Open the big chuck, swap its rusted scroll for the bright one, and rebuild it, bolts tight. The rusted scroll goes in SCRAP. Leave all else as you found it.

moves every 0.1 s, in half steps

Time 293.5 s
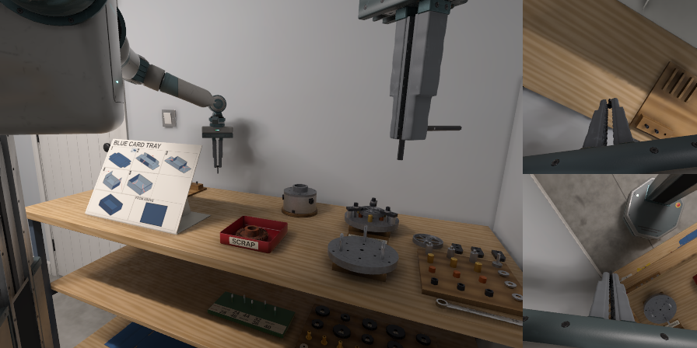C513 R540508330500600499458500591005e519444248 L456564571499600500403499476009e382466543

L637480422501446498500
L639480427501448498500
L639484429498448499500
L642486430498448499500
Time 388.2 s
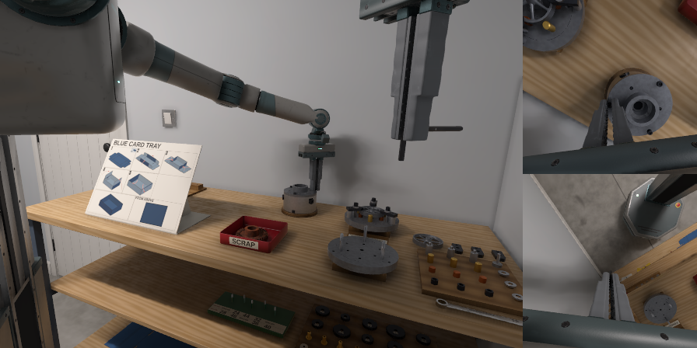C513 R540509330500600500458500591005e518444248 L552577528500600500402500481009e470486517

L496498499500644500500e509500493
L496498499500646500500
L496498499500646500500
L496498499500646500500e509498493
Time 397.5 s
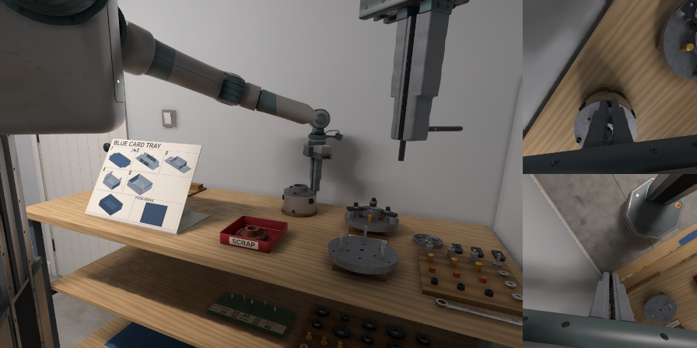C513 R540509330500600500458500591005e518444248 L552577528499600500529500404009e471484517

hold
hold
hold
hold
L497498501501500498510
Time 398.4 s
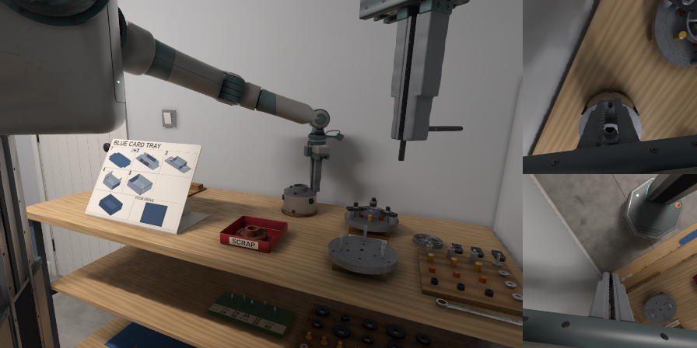C513 R540509330500600500458500591005e518444248 L552577528500600500520500402019e471484517

L496474499
L496452499500488500500
L494436498500460500500
L493420497500430500500
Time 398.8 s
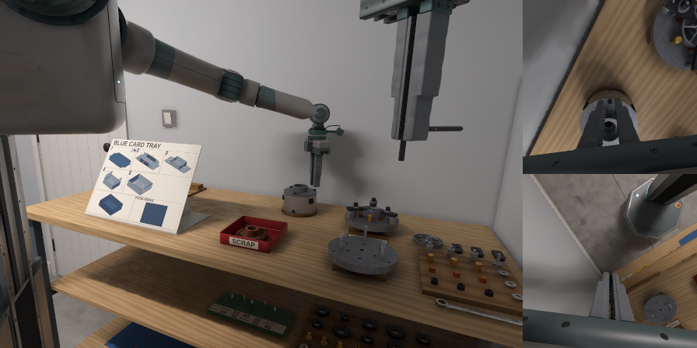C513 R540509330500600500458500591005e518444248 L552571527500600500527500404019e470481519

L488406498500402500500
L481396493498386499500e479448526
L474392490498376499500e471442530
L465394486497374501500
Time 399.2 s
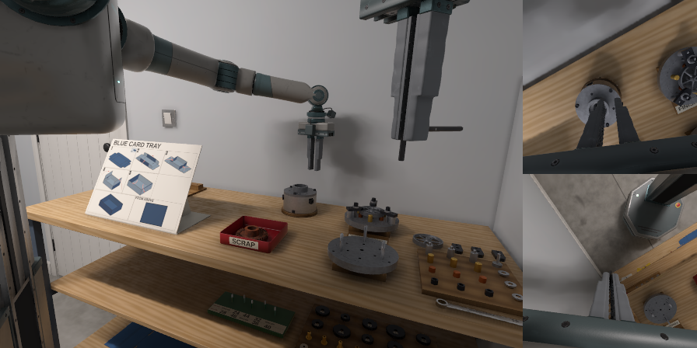C513 R540509330500600500458500591005e518444248 L550555527501600500578500438019e465472524

L455398483499376502500
L448402480499378502500
L440410477499380502500e452454531
L433416474497380501500
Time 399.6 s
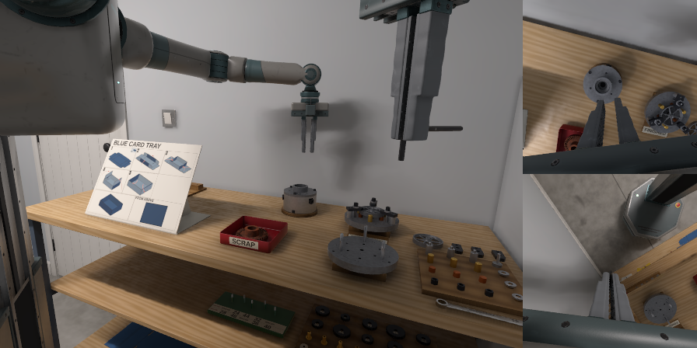C513 R540509330500600500458500591005e518444248 L542538524501600501600499505019e456464531

L425426471497380501500
L420432469499378502500
L414438467499378502500
L410444466499378502500e434476526
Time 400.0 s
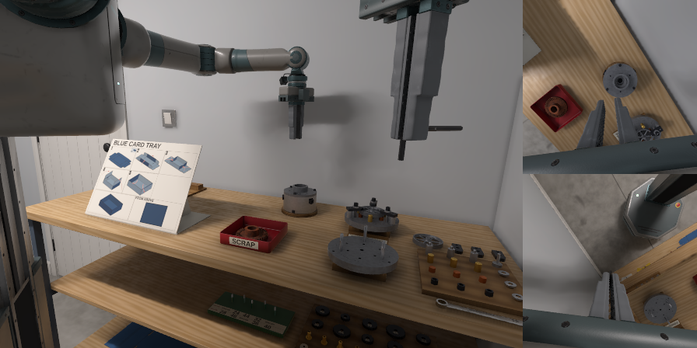C513 R540508330500600500458500591005e518445248 L530526519501600501572499569019e445459536

L408450465497380501500e438476523
L405456464497380501500e434478522
L403462463497380501500e437484519
L401466462497380501500e433486517
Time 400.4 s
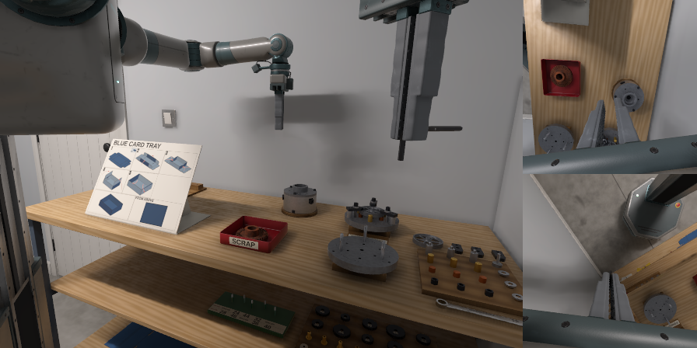C513 R540509330500600500458500591005e518444248 L514518513501600501510499599019e433455541

L401468462497380501500
L399472461499378502500
L400474460497378501500
L398476459497378501500
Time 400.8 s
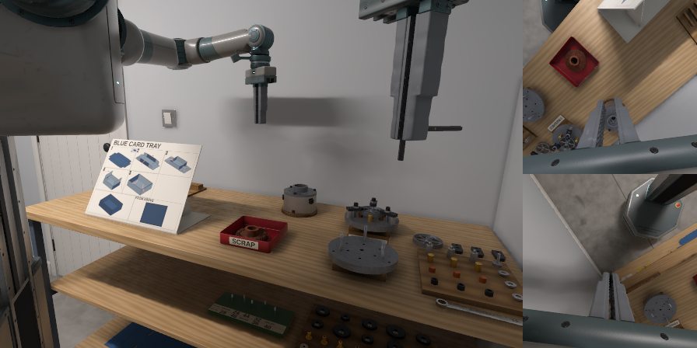C513 R540508330500600500458500591005e518444248 L498513506501600501443500582019e421453543

L396478458497376501500
L396480458497378501500e434488505
L400482460497380501500
L422488468497408501500
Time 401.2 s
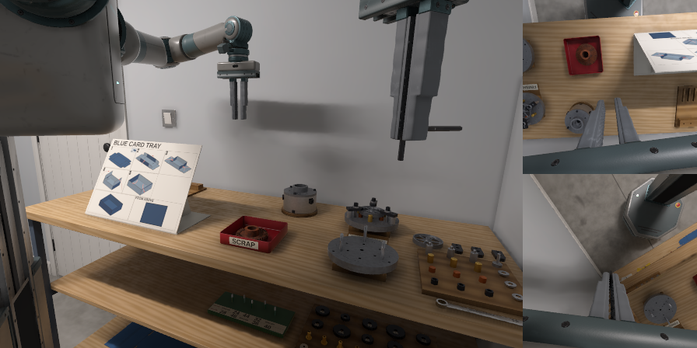C513 R540509330500600499458500591005e518445248 L481510500501600501403501524019e408452544

L454494480497446501500
hold
hold
L500498500499500502500
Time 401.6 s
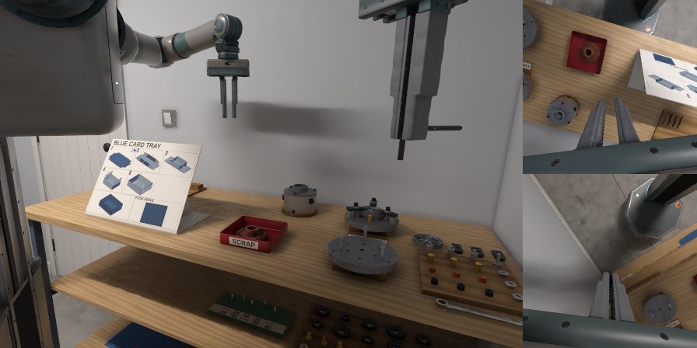C513 R540508330500600500458500591005e519445248 L475509497501600500400501501019e404452545

L498498499
hold
hold
hold
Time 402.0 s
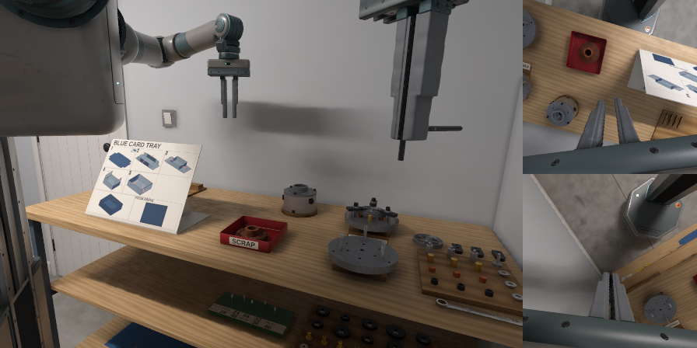C513 R540509330500600499458500591005e518445248 L475509498500600500400500501019e405452544

hold
L499500497
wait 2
L496498499
hold
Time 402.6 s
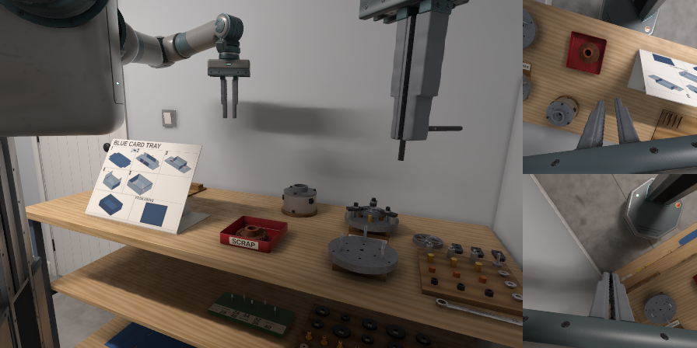C513 R540509330500600499458500591005e518445248 L475509497500600500400500501019e405452544

hold
B500500502
B499499511
B498498527
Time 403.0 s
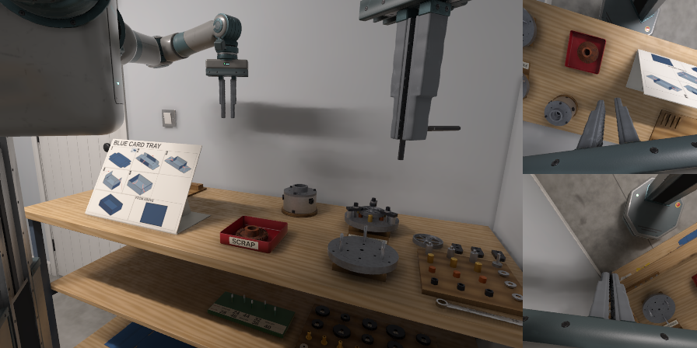C513 R541509332500600500456500590005e520445249 L473509498500600500400500499019e403452544

B497496544
B496495557
B495494566
B495494569
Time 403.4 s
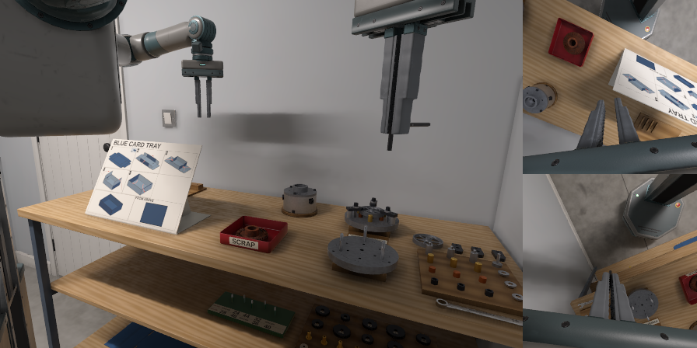C513 R545508353500600499441500581005e537445265 L450509505500600500402500482019e376452539

B496495568
B496495561
B497496550
B498497535
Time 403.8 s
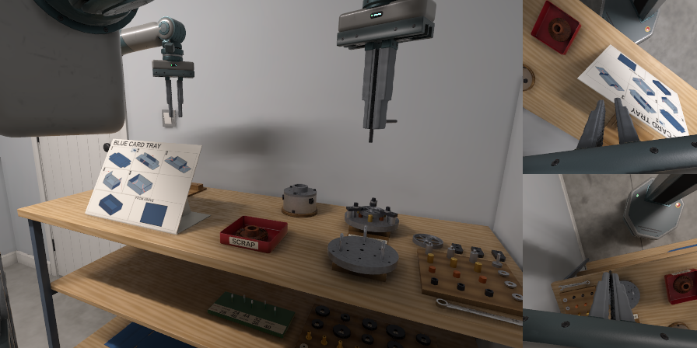C513 R546508374500600499429501570005e554445288 L427509508500600500406500466019e347452528

B499499519
B499500510
B500500515
B500499529
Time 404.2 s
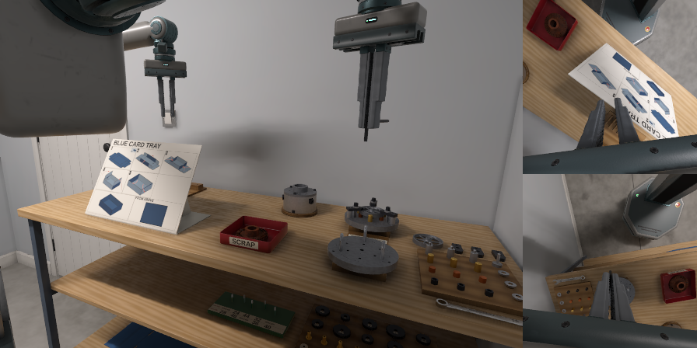C513 R546509380500600500426500567005e558445295 L421509508500600500408500462019e339452525

B501499543
B501499555
B501499564
B501499571
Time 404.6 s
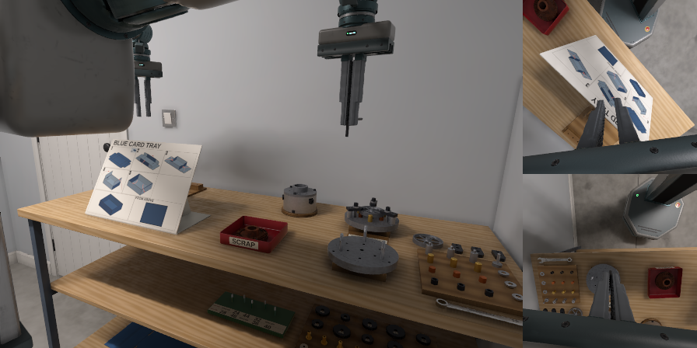C513 R543509403500600499416500553005e568445318 L398509508500600500415500447019e317452512

B501499575
B501499577
B500499575
B501500570
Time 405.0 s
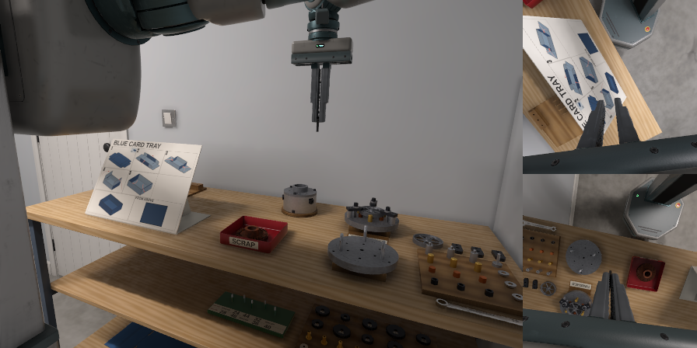C513 R534508429500600499407500536005e576445355 L371509504500600500427500431019e288452489

B501500563
B501499553
B500499541
B500500527
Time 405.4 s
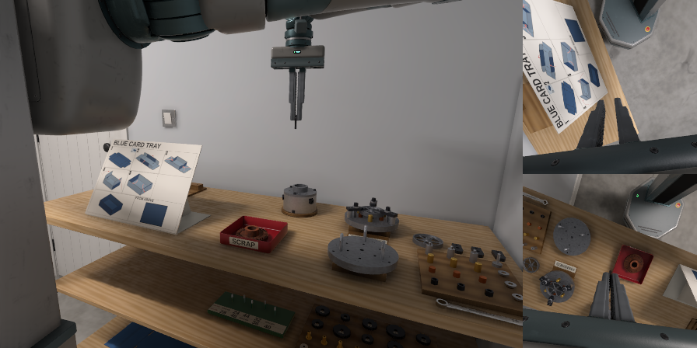C513 R523508449500600499402501520005e577444382 L349509496500600500440500420019e271452468

B500500513
hold
hold
hold
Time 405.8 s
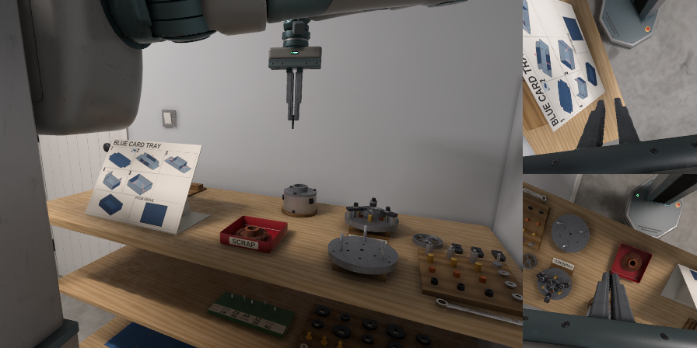C513 R522508451500600500402500519005e576445386 L348509495500600500441500419019e269452465

hold
hold
R499478513
R504462534500502500500
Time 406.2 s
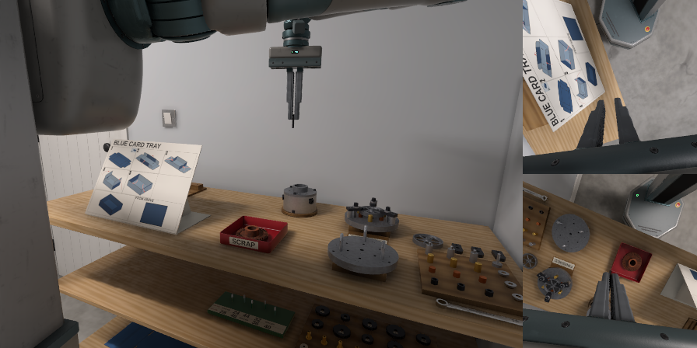C513 R522507452500600500402500519005e576444386 L348509495500600500441500419019e269452465

R508458574500504500500
R512472609500506500500
R514492638500508500500e470476606
R517508652503508499500e463480614
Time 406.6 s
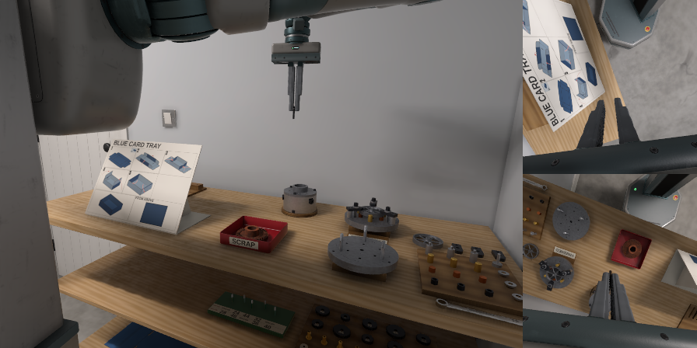C513 R524503470499600498402500522005e573440399 L348509495500600500441500419019e269452465

R517522656503508499500e458488617
R518532655503508497500e453500617
R518542650503508499500e449512616
R518550648504508500500e442516617
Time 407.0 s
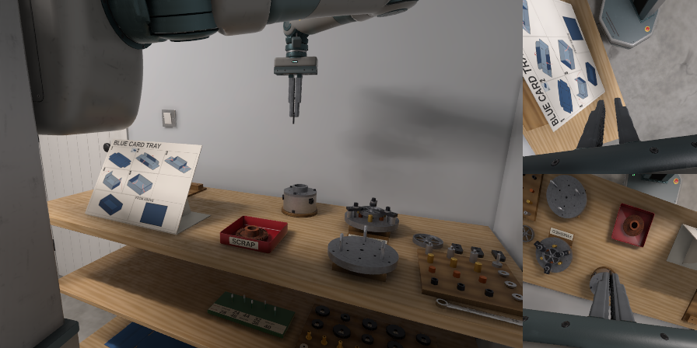C513 R527509497499600498404500527005e565439418 L348509495500600500441500419019e269452465

R517562646504508500500
R518572644505508498500
R517584635503508497500
R516596626503508497500
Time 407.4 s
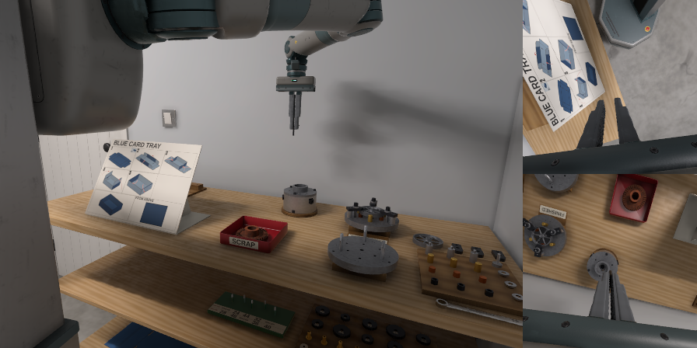C513 R530519518499600499405500531005e555445437 L348509495500600500441500419019e269452465

R514610610503508499500
R513622595503508497500
R511630573503506497500
R509628550503506497500
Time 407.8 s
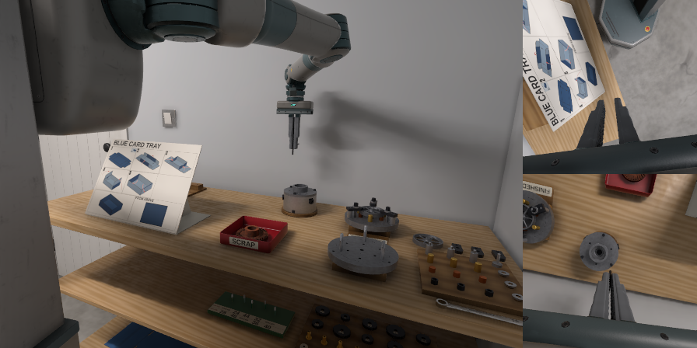C513 R532541537500600499406500535005e542457452 L348509495500600500441500419019e269452465

R506614530
R503594514503504499500
R503572503
R503552497
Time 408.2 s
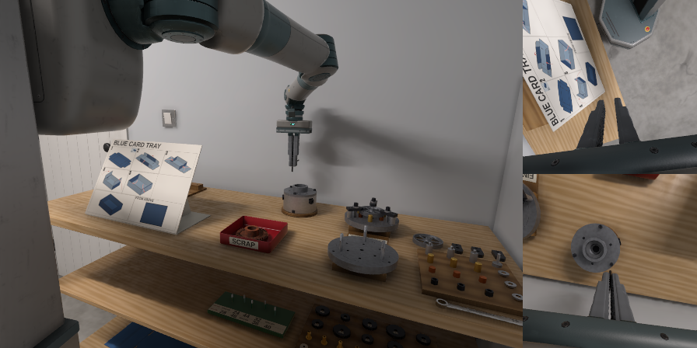C513 R532557540500600500407500537005e536468457 L348509495500600500441500419019e269452465

R501530496502502501500
hold
hold
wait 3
R503498499
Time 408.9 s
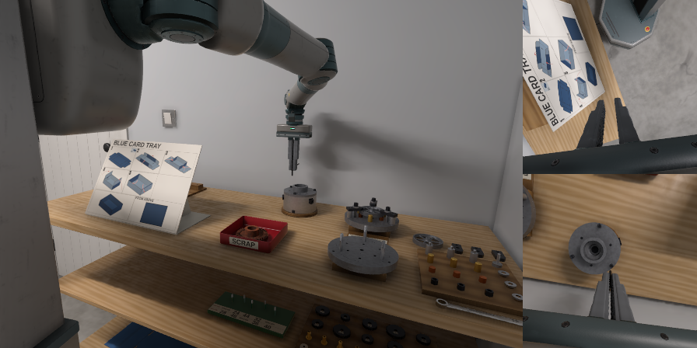C513 R532560540500600500407500538005e536471457 L348509495500600500441500419019e269452465

hold
hold
hold
hold
R497514497
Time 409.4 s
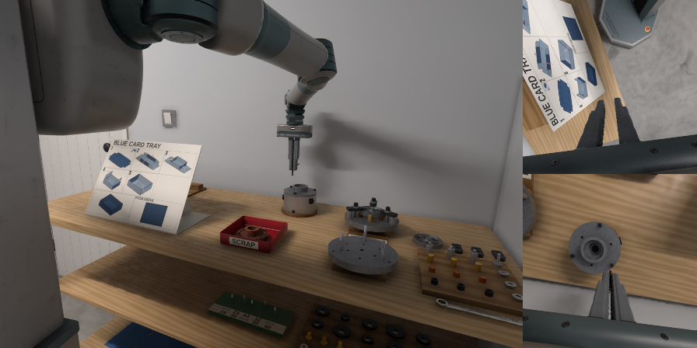C513 R532560540500600500407500538005e535471457 L348509495500600500441500419019e269452465

R495530496
R493542495
R497542497
R500534496
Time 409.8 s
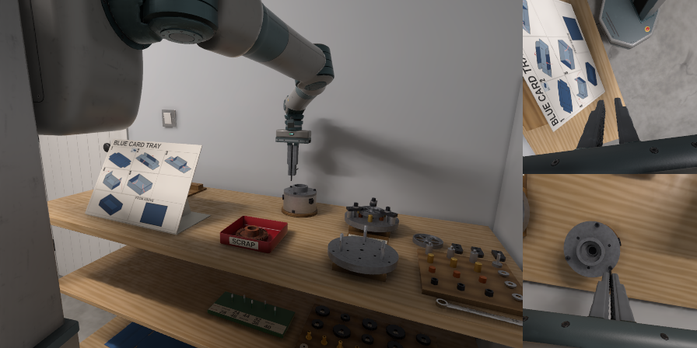C513 R531566540500600500407500538005e534474458 L348509495500600500441500419019e269452465

R501524496
hold
hold
hold
R500498496
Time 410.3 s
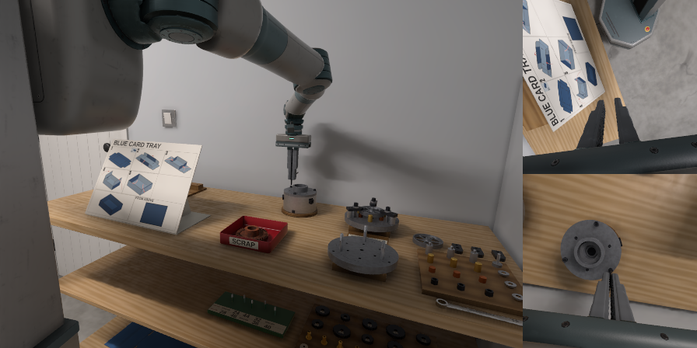C513 R532570540500600500407500538005e533476458 L348509495500600500441500419019e269452465

R499500497
R500502496
R500504496
R500504496
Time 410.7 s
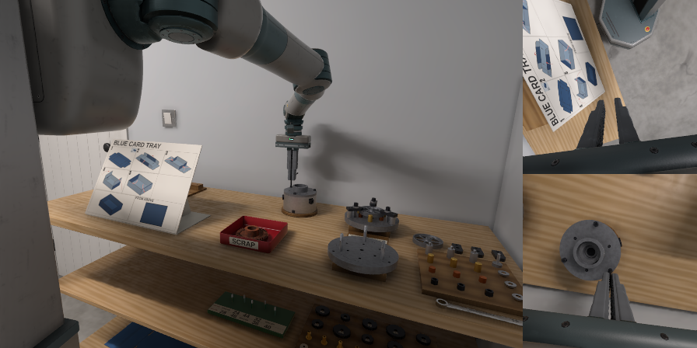C513 R531570540500600500407500538005e533477458 L348509495500600500441500419019e269452465

R501506496500502500500
R501504496500518500500
R500502494500536500500
R501502492500550500500e494500504
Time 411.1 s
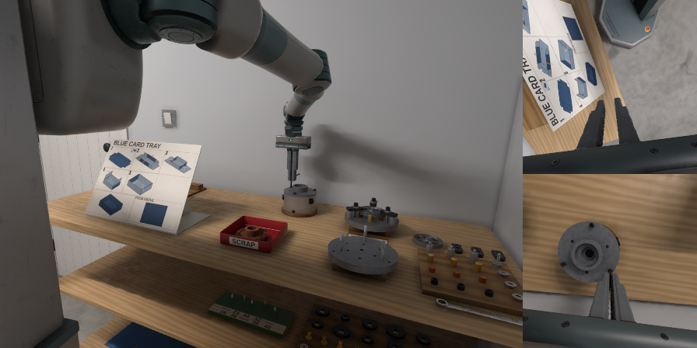C513 R532571540500600500411500546005e533477458 L348509495500600500441500419019e269452465

R501502492500554500500e494498504
R501502492500556500500
R503502493500556500500
R503502493499556502500
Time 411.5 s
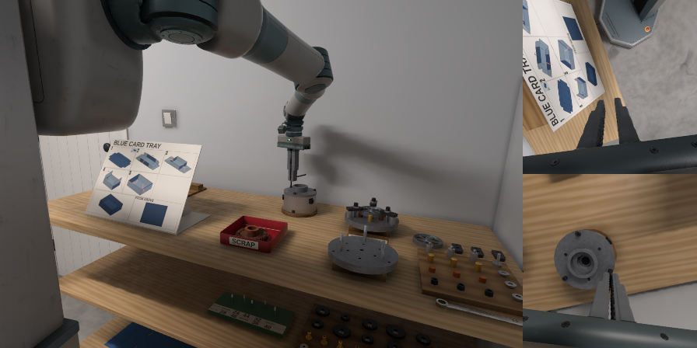C513 R532571540501600500430500571005e533476458 L348509495500600500441500419019e269452465

R505502493499556502500
R505502493499556502500
R505502493500556500500
R505502493500556500500
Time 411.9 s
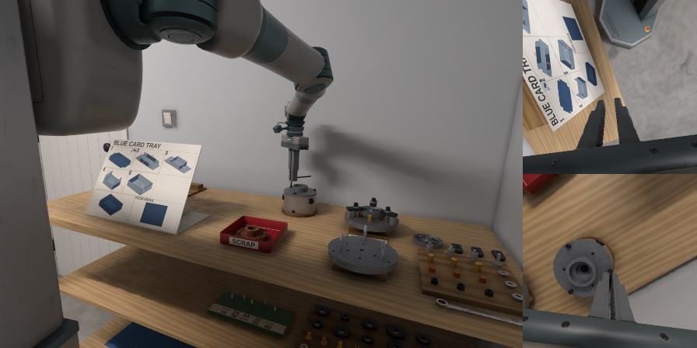C513 R532571539500600500460500592005e533476458 L348509495500600500441500419019e269452465

R505502493500556500500
R503502493500556500500
R501502492501554498500
R500500494501538498500
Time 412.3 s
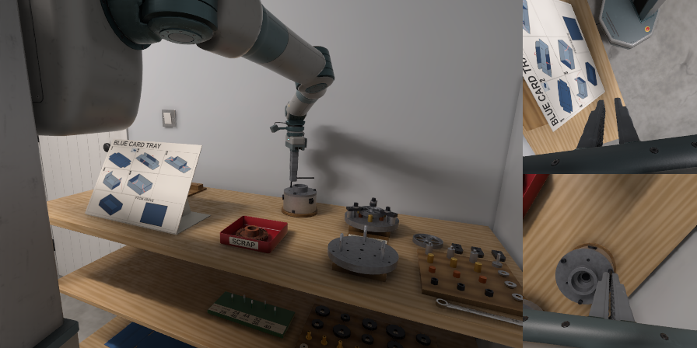C513 R533571539500600500491500600005e534476458 L348509495500600500441500419019e269452465

hold
R500502496500508500500
hold
hold
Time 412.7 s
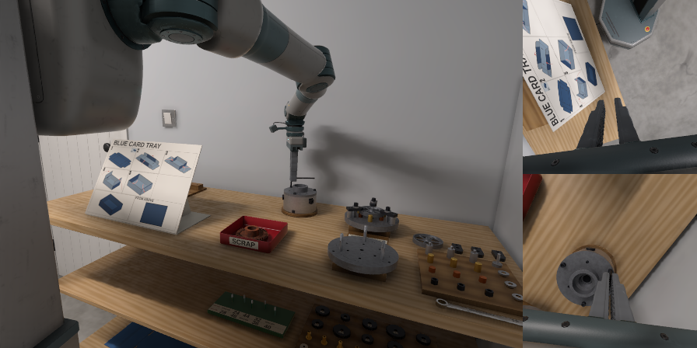C513 R533571539500600500497500600005e534475457 L348509495500600500441500419019e269452465

hold
R500502494499538502500
R499502491499576502500
R500502489500608500500
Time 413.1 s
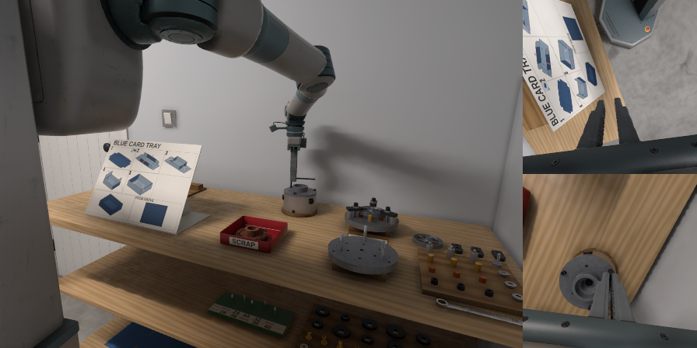C513 R533571538500600500522500597005e534475457 L348509495500600500441500419019e269452465

R498500489500614500500
R497500490500596500500e497496503
R497500490500576500500e496498505
R498500493500558500500e493500506
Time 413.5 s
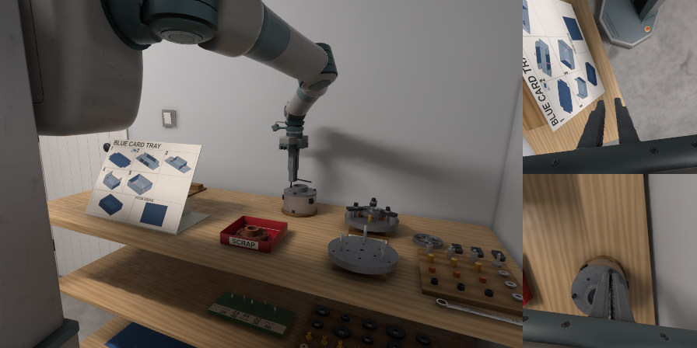C513 R532571537500600500567500575005e536474457 L348509495500600500441500419019e269452465

R498500493500552500500
R498500493500550500500
R498500495500550500500
R498500495500548500500
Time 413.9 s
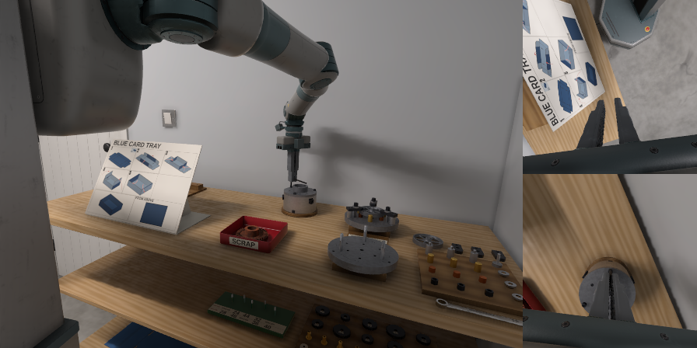C513 R532571537500600500588500548005e536473457 L348509495500600500441500419019e269452465

R498500495500548500500
R498500495500548500500
R498500495499546502500
R498500495499534502500
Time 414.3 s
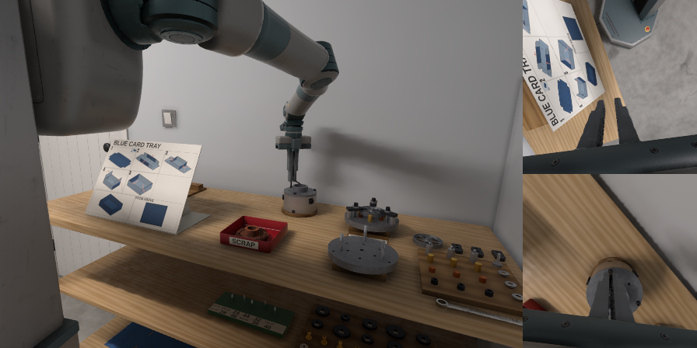C513 R531571537500600500598500522005e536473456 L348509495500600500441500419019e269452465

hold
hold
hold
hold
R500500496500516500500
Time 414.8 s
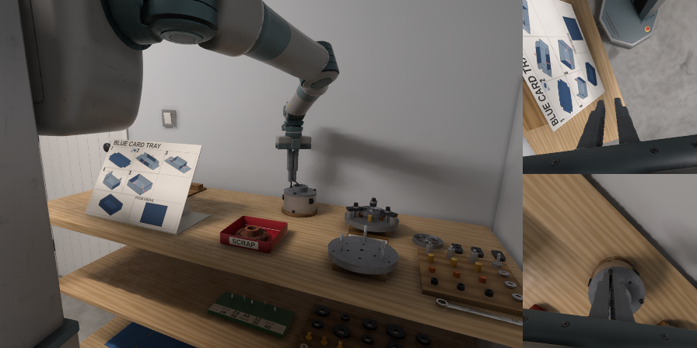C513 R531571537500600500599500517005e536473456 L348509495500600500441500419019e269452465

R498500495500532500500
R498500495500544500500
R498500495500548500500
R497500497500548500500e488500510
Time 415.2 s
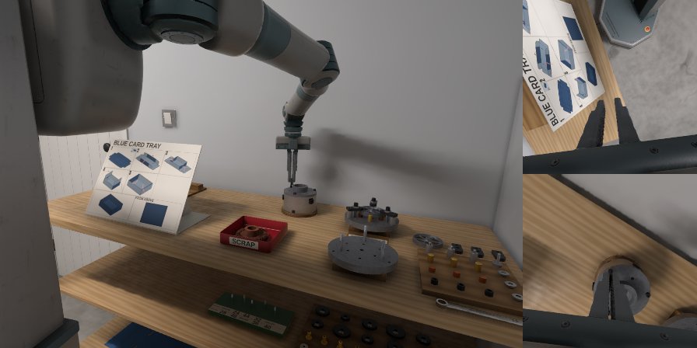C513 R531571537500600500600500492005e536473456 L348509495500600500441500419019e269452465

R497498497500548500500
R497498497500548500500
R497498497499546502500
R497498497499534502500
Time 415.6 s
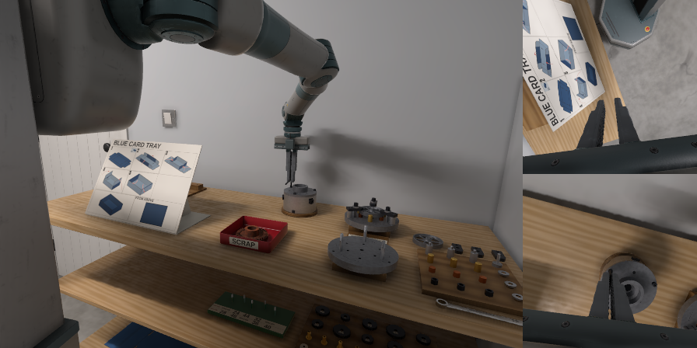C513 R530571537500600500594500465005e536472457 L348509495500600500441500419019e269452465

hold
R500498496
hold
hold
R500498496498516499500
